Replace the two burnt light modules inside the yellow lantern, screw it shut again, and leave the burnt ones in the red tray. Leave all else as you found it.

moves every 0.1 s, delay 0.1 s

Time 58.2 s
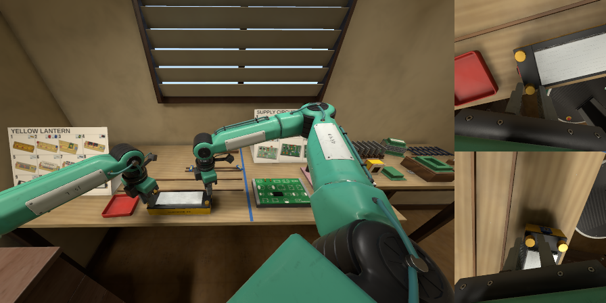C534 R481621358499600499538500407017e572547366 L426622342500600500592500460024e375564264

R500499499501500500496 L500499499500500500496
hold
hold
R500499499500496500500 L500499499500496500500
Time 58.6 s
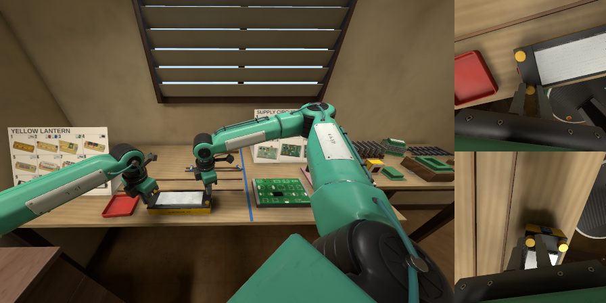C534 R481621358499600500538500407016e572547366 L426622342500600500592500460016e376564264

R500499499500475499500 L500499499500475500500
R500499499500453499500 L500499499500452500500
R500499499500443500500e498500500 L500499499500442500500
R500499498499441500500 L500499499500441500500
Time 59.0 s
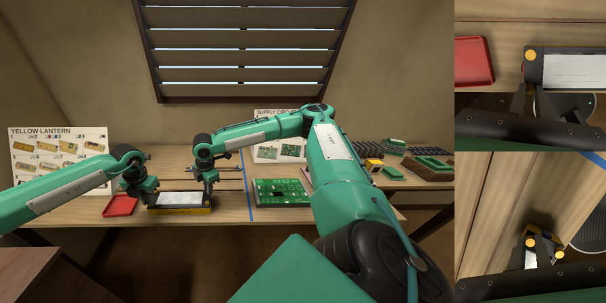C534 R481621358500600500568500427016e571548366 L426622342500600500600500496016e376564264

R500499498500440500500 L500499499500441499500
R500499498500440500500e498502501 L500499499500441499500
R500499498500441499500 L500499499500441500500
R500499498500441499500 L499499499500440500500
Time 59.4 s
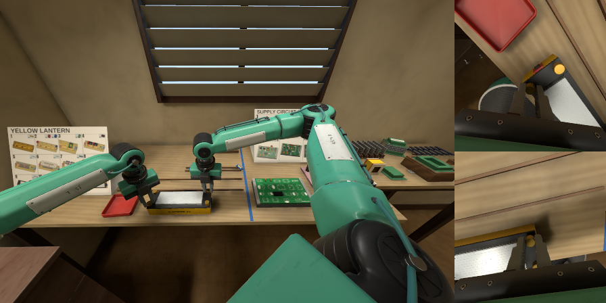C534 R481621358499600500600501508016e572548366 L426622342500600499566500575016e376564264

R500499499500440499500e498502501 L499499499500440500500
R500499499500441500500 L499499499500441500500
R501499499500441500500e498500500 L499499499500440500500
R501499499500440499500 L499499499500440500500
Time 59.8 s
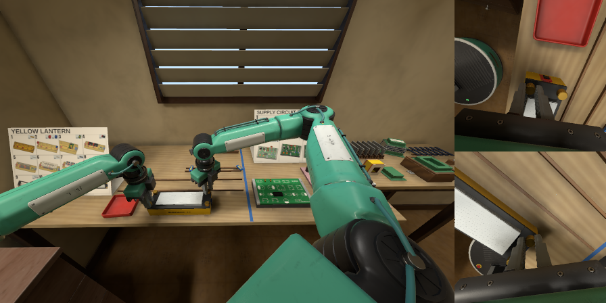C534 R481621358499600500557500582016e572550366 L426622343500600500483500599016e376565264

R501499499500440499500 L499499498500441500500
R501499499500440499500e499502501 L499499498500440500500
R501499499500440500500 L499499498500440500500
R501499499500441500500e498500500 L499499498500440500500
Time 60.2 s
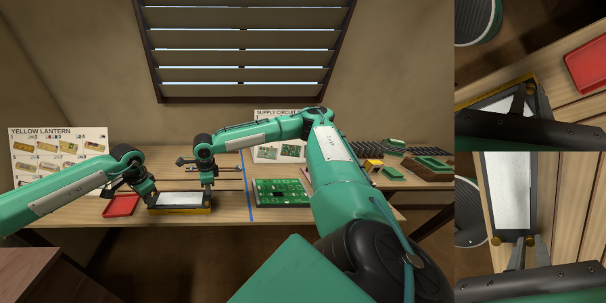C534 R481621358499600499471500596016e572550366 L426622343500600500412500548016e376566264

R501499499501441499500 L500499498500441500500
R501499499501440499500 L500499498500441500500
R500499500500440500500e498500501 L500499498499440499500e500500501
R500499500500441500500 L500499498500440499500
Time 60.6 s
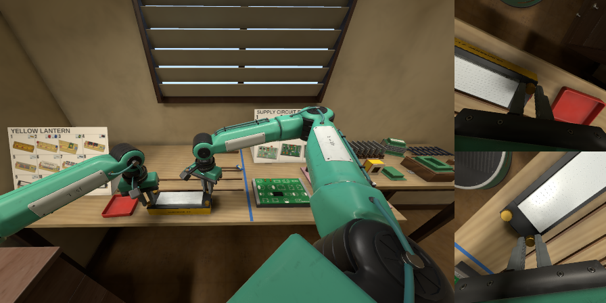C534 R481621358500600500407500537016e572550366 L426622343500600500408500461016e376567264

R500499499501441500500 L500499499500441500500
R500499499500440500500e497500500 L500499499500441500500
R500499499500440500500 L500499499500440499500
R500499499500441500500 L500499499500440499500
